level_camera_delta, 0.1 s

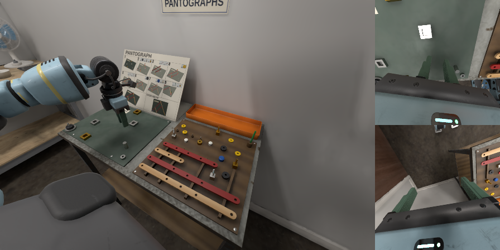R 302 187 5, 0 100 0, -83 0 57, 110. L -265 346 449, -1 100 -1, 68 0 -73, 30. Base. Head 34 39. Camera 415, 0 63 78, 100 0 0

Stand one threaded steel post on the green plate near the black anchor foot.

L554500494500488499500 B500500500
